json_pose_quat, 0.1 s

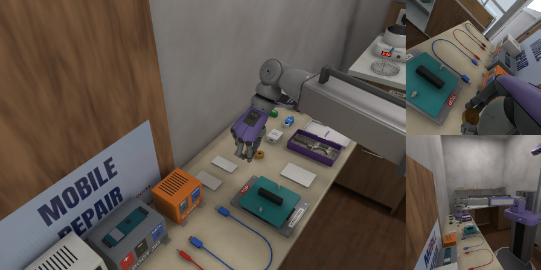R 708 -225 1006, 4 -9 -99, 32 95 -8, 20, tips 15 30 122, 24 63 123, 6 66 122, -8 28 65, -17 31 57. Base. Camera 539 393 1618, 35 -68 -65, -91 -42 -5
{"arm": {"position": [0.708, -0.225, 1.006], "rotation": [0.026, 0.159, 0.986, -0.043], "gripper": 0.020, "thumb": [0.015, 0.030, 0.122], "index": [0.024, 0.063, 0.123], "middle": [0.006, 0.066, 0.122], "ring": [-0.008, 0.028, 0.065], "little": [-0.017, 0.031, 0.057]}, "base": [0.000, 0.000, 0.000]}

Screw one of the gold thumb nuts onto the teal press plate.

{"arm": {"position": [0.676, -0.173, 1.005], "rotation": [0.031, -0.067, 0.997, -0.033], "gripper": 0.006, "thumb": [0.018, 0.053, 0.112], "index": [0.022, 0.050, 0.119], "middle": [0.005, 0.056, 0.118], "ring": [-0.008, 0.028, 0.064], "little": [-0.016, 0.031, 0.058]}}
